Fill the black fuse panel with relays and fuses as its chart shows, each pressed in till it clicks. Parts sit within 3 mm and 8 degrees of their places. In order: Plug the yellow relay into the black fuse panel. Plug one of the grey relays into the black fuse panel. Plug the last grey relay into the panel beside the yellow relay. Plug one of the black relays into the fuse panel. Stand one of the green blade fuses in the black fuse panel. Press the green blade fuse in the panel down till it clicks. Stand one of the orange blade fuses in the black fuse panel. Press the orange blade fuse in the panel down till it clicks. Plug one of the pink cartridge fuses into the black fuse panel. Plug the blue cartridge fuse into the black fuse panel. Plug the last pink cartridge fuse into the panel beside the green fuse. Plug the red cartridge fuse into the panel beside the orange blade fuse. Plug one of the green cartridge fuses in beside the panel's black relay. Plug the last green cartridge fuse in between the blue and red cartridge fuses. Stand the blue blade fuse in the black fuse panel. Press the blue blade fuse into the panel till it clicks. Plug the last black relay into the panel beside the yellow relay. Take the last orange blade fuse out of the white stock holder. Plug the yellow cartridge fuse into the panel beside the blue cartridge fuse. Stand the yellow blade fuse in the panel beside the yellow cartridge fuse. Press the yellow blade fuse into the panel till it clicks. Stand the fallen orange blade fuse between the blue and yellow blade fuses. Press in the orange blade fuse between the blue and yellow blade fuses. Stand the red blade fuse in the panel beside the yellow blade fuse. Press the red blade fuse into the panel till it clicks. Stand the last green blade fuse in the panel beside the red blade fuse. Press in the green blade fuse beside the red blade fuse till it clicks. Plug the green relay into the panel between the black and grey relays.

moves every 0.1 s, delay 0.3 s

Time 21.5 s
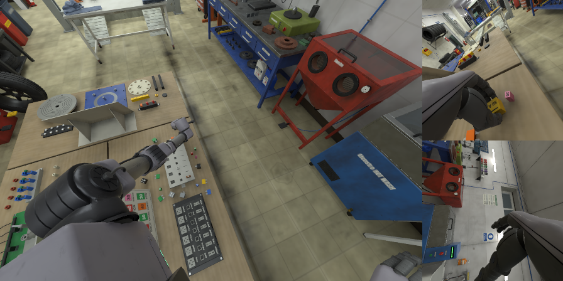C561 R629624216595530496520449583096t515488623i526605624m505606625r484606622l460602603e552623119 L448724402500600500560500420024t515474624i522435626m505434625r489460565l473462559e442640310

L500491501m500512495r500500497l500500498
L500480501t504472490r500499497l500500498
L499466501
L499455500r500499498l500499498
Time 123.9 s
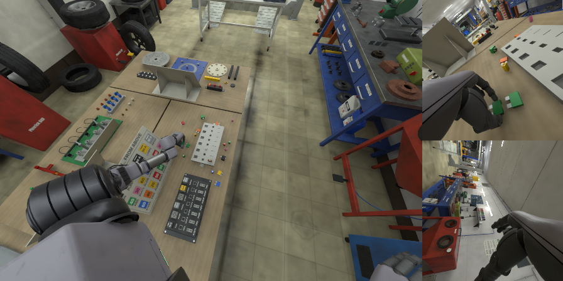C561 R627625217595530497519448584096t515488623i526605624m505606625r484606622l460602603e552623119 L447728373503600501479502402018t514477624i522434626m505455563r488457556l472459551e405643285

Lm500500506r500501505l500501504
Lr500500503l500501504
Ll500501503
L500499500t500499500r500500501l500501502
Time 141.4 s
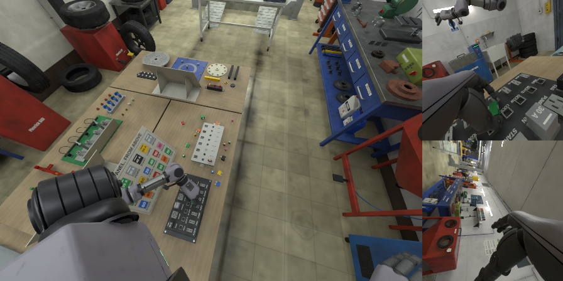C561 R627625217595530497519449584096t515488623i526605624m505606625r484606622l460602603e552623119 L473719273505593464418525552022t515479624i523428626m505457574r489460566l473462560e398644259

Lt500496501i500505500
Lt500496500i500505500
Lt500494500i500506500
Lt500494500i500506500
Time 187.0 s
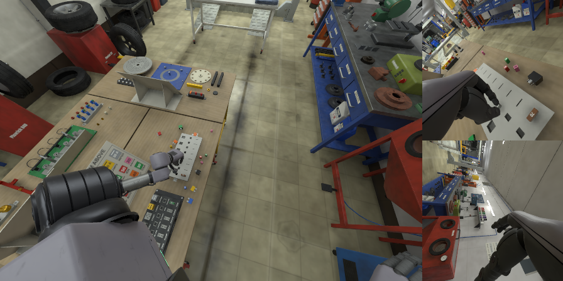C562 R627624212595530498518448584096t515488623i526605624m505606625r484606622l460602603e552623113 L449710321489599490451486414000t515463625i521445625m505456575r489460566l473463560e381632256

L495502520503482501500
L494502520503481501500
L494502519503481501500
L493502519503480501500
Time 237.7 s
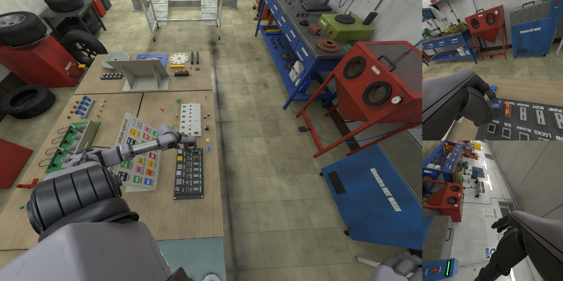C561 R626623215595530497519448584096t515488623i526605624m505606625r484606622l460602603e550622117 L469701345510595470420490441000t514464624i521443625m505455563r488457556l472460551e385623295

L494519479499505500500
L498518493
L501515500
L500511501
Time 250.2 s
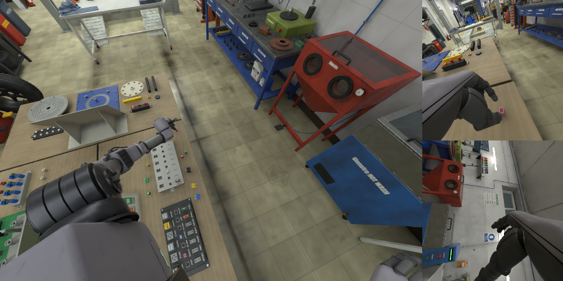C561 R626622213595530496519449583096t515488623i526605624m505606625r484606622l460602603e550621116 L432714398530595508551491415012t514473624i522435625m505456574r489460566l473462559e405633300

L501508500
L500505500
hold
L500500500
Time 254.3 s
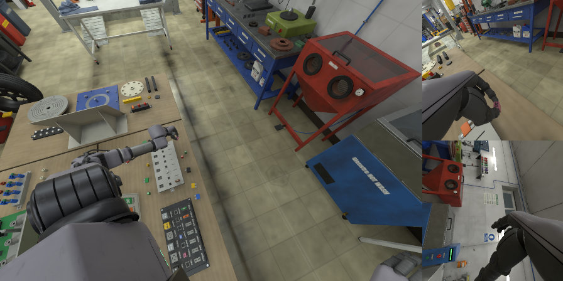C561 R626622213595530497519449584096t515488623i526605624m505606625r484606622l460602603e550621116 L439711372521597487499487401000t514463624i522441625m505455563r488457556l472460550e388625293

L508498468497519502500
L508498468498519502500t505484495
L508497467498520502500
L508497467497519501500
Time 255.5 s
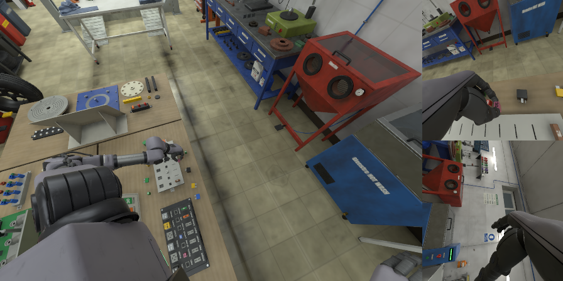C561 R626622213595530497519448583096t515488623i526605624m505606625r484606622l460602603e550621116 L448707330494596472428477435000t515463624i522441625m505455563r488457556l472460550e375615286

L506496467498519500500
L505495468497519500500
L504495468497519500500
L504495467497519499500
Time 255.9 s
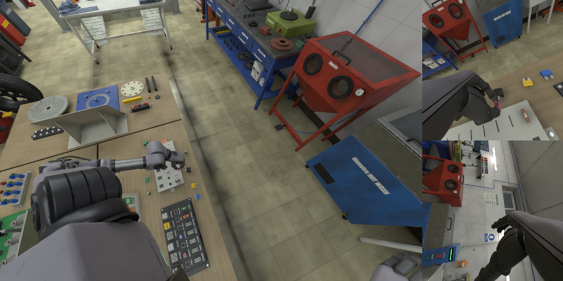C561 R626622213595530496519449583096t515488623i526605624m505606625r484606622l460602603e550621116 L450706316485595473413474458000t515463624i522441625m505455563r488457556l472460550e374616283

L504495466497519499500
L502495468498519499500
L502496469497519499500
L502496468497519498500
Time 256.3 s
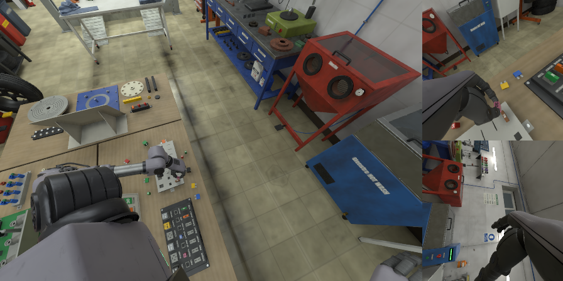C561 R626622213595530496519449583096t515488623i526605624m505606625r484606622l460602603e550621116 L451703302478594475405474485000t515463624i522441625m505455563r488457556l472460550e374618277

L502496469497519498500
L501496470497519498500
L501496470497519498500
L500497471496519498500
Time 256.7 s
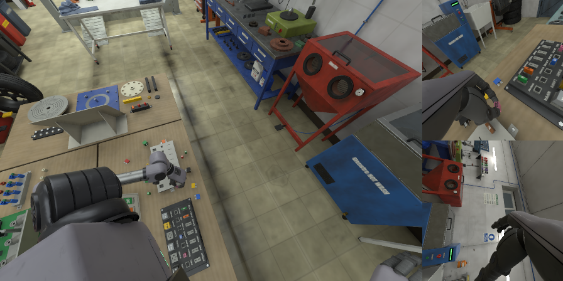C561 R626622213595530496519448583096t515488623i526605624m505606625r484606622l460602603e550621116 L452702289474594479404476512000t515463624i522441625m505455563r488457556l472460550e375622268

L500497470496519497500
L500499472496519497500
L499500472496519497500
L499503473496518497500
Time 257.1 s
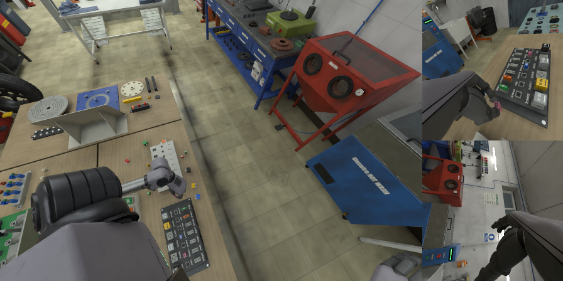C561 R626622213595530496519449583096t515488623i526605624m505606625r484606622l460602603e550621116 L452700278472594482409480536000t515463624i522441625m505455563r488457556l472460550e379627257

L498506474496518497500
L498512477496516497500
L499516481496514498500
L499518489498509499500
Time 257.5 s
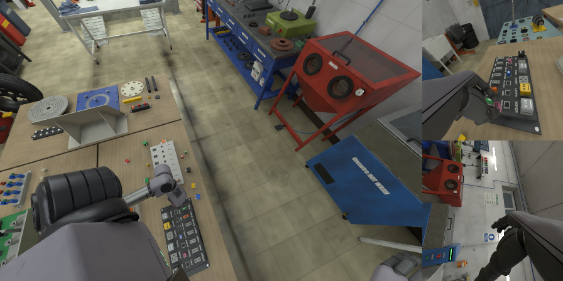C561 R626622213595530496519448583096t515488623i526605624m505606625r484606622l460602603e550621116 L451701265472595485424487563000t515463624i522441625m505455563r488457556l472460550e386632243

L500518496
L499515500
L500511500
L500506500
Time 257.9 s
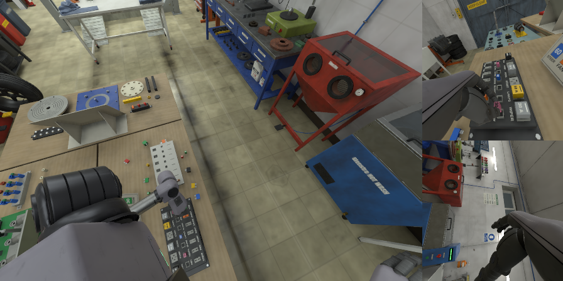C561 R626622213595530496519449583096t515488623i526605624m505606625r484606622l460602603e550621116 L451707258473595486435492576000t515463624i522441625m505455563r488457556l472460550e395636233

hold
hold
hold
hold
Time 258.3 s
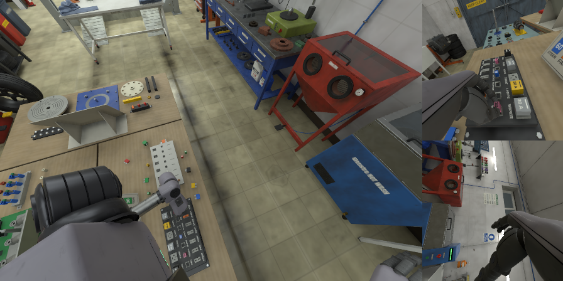C561 R626622213595530496519449583096t515488623i526605624m505606625r484606622l460602603e550621116 L451711258472595486435492576000t515463624i522441625m505455563r488457556l472460550e397637233

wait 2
L502501500502500501500
L503502500503500502500
L503502499503500502500
hold
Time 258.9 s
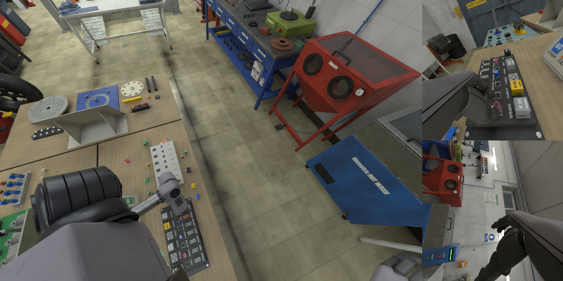C561 R626622213595530497519448583096t515488623i526605624m505606625r484606622l460602603e550621116 L450711258472595486435492576000t515463624i522441625m505455563r488457556l472460550e397637233

L499502500
L499503500
L500503500
L500502500
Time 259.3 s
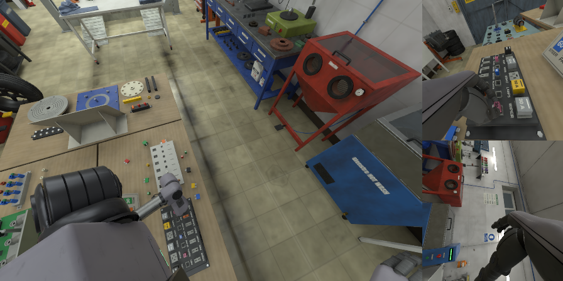C561 R626622213595530497519449583096t515488623i526605624m505606625r484606622l460602603e550621116 L451712258470595490435488575000t515463624i522441625m505455563r488457556l472460550e400638230

hold
hold
L499503500500498500500t505475489i498524489l500500501
L498504500500496500500t506470486i498528486
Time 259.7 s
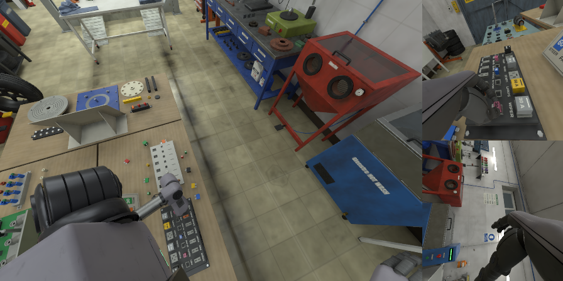C561 R626622213595530497519448583096t515488623i526605624m505606625r484606622l460602603e550621116 L451713258470595490435488575000t515463624i522441625m505455563r488457556l472460550e401638230

L498505500t506470485i498529485
L498505500
L499505500t507471486
L498505500
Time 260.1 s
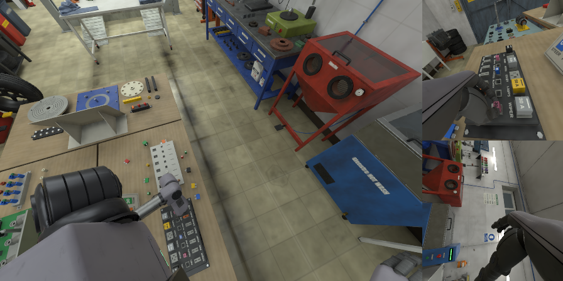C561 R626622213595530497519448583096t515488623i526605624m505606625r484606622l460602603e550621116 L451713258471595488433488573000t514462624i522441625m505455563r488457556l472460551e400638230

hold
hold
L498505500500497501500
L497506500500495501500
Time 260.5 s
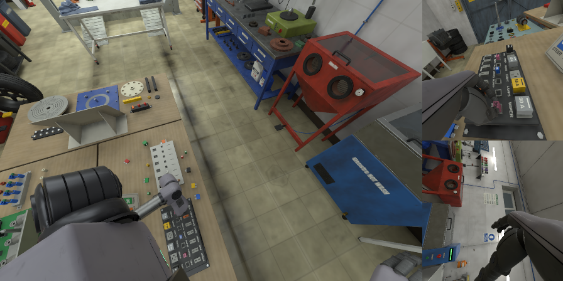C561 R626622213595530497519448583096t515488623i526605624m505606625r484606622l460602603e550621116 L451714258471595488433488573000t514462624i522441625m505455563r488457556l472460551e399638230

hold
hold
L498505499
L498504500
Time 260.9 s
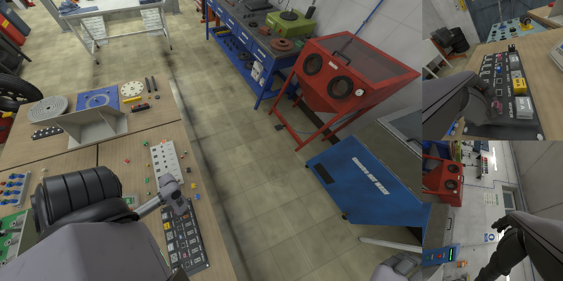C561 R626622213595530497519448583096t515488623i526605624m505606625r484606622l460602603e550621116 L451714258471595487430488570000t514462624i522441625m505455563r488457556l472460551e399637231

L498504500
hold
L498504499
hold
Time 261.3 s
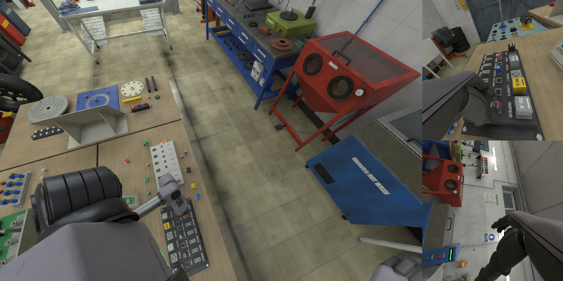C561 R626622213595530497519448583096t515488623i526605624m505606625r484606622l460602603e550621116 L451715258471595487429488570000t514462624i522441625m505455563r488457556l472460551e398637231

hold
L498503500t504485495i498516494
L499502500t501500500i500501500
L499502500500500500500t500501500i500499500
L500501500
L500500500t500500499
L501496500t500501500i500500499
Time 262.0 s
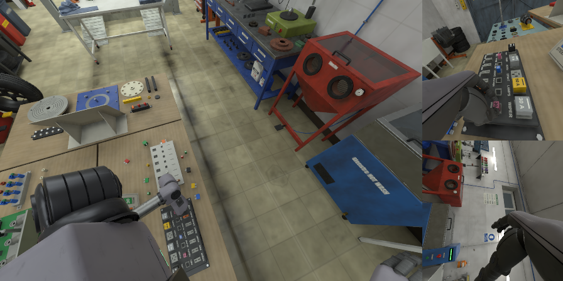C561 R626622213595530497519448583096t515488623i526605624m505606625r484606622l460602603e550621116 L451715258471595487429488570000t514463624i522440625m505455563r488457556l472460551e398637231

L500486500t500503500i500497500
L500477503i500497500
L501476518t501502500m500500501r500501501l500500501
L503480536500501501500t501505500i500498500m500501505r500502505l500501504
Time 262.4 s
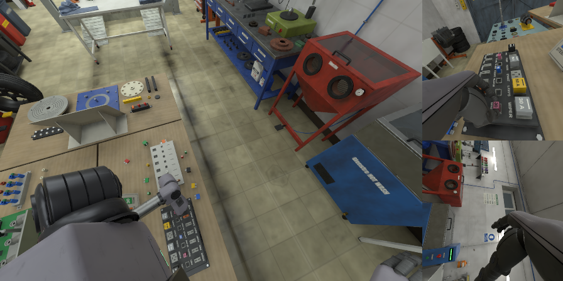C561 R626622213595530497519448583096t515488623i526605624m505606625r484606622l460602603e550621116 L451714258471595487429488570003t513465624i522438625m505455563r488457556l472460551e398637231

L504490551t501505500i500498500m500500506r500503506l500501504
L505499556499501502500i500499500m500500506r500502506l500501504
L504504558t501502500m500500506r500501505l500501504
L504505559499500501500m500501505r500500504l500501503
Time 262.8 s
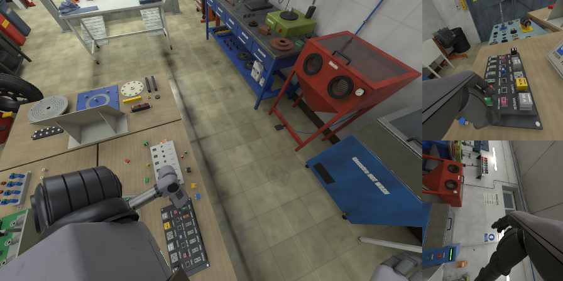C561 R626622213595530497519448583096t515488623i526605624m505606625r484606622l460602603e550621116 L452705268470595488430487570009t514469624i522435625m505456566r488459559l472460554e393637240

L502506559l500501502
L501506557499499500500l500501501
L500505556499499499500
L499505558499498499500
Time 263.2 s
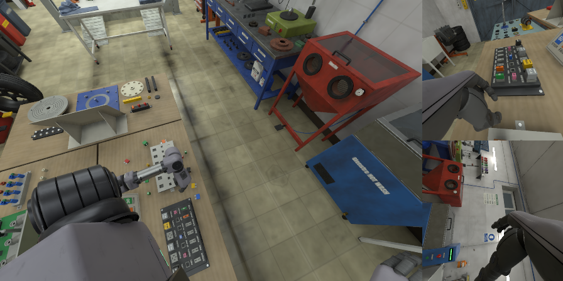C561 R626622213595530497519448583096t515488623i526605624m505606625r484606622l460602603e550621116 L453706293468594486431487571012t515472624i522434625m505456573r489460565l473462558e392637269

L499504558500498499500
L499503557500498498500
L498502555500497498500
L497501553500497498500
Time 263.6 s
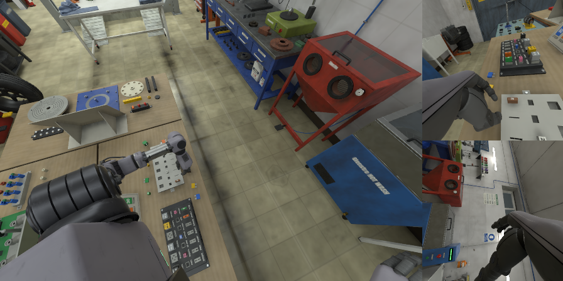C561 R626622213595530497519448583096t515488623i526605624m505606625r484606622l460602603e550621116 L454709317469594484429489570012t515472624i522434625m505457574r489460566l473462559e399635289

L498500543501497498500
L498500532
L498501515501499500500
hold
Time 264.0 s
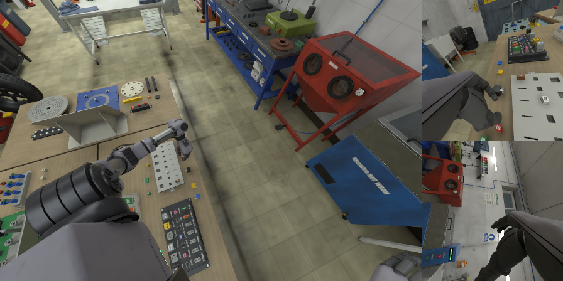C561 R626622213595530497519448583096t515488623i526605624m505606625r484606622l460602603e550621116 L453709337472594482426492567012t515472624i522434625m505457574r489460566l473462559e410634302

L500500500
hold
L500500500
hold
